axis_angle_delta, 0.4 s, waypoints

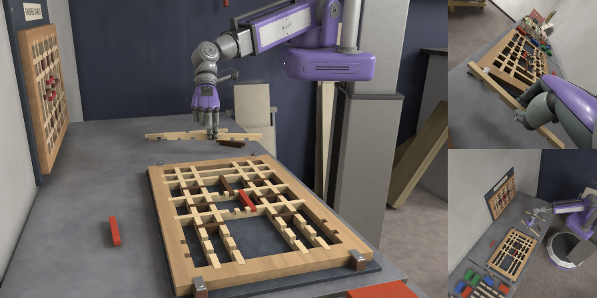R 379 461 873, 0 0 -100, -11 99 0, 8, tips 16 36 122, 24 59 122, 6 57 123, -8 28 65, -17 31 57. Base. Camera 293 1492 1202, 5 -94 -34, -100 -5 0

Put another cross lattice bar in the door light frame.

position: -0.1 0.0 0.3; gripper: 0.0; thumb: 0.1 1.2 -0.4; index: -0.1 -0.4 -0.1; middle: -0.1 -0.7 -0.3; ring: -0.1 0.1 -0.2; little: 0.1 0.0 0.0
base: 0.0 0.0 0.0
